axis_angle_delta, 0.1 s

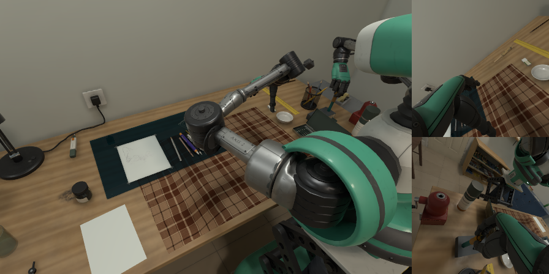R 482 -497 137, 0 -1 -100, -84 54 0, 9, tips 16 36 124, 24 60 125, 6 61 125, -10 41 63, -21 39 57. L 495 -43 227, 0 0 -100, -100 0 0, 96, tips 15 12 123, 21 -106 124, 4 -106 125, -13 -107 122, -28 -104 102. Base. Camera -58 508 738, 64 -35 -68, -47 -88 1

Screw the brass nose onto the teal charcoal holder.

right position: -0.1 0.0 -0.1; rotation: -0.71 0.45 -0.55 0.2; gripper: 0.0; thumb: 0.1 1.9 -0.7; index: -0.2 -1.1 -0.4; middle: 0.0 -1.0 -0.4; ring: 0.0 0.0 -0.2; little: 0.1 0.1 -0.2
left position: 0.0 0.0 0.0
base: 0.0 0.0 0.0
